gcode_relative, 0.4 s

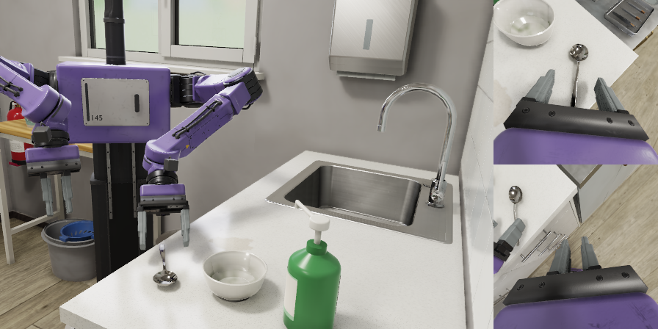R 638 -94 1018, 44 12 -89, 23 -97 -1, 23. L 681 108 954, 77 -2 -64, -3 -100 -1, 76. Camera 1435 57 1348, -92 27 -29, 26 96 5

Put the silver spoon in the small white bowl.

T2 G91 G1 X-3.3 Y-3.3 Z-16.6 A0.0 B0.0 C0.0 S26.8
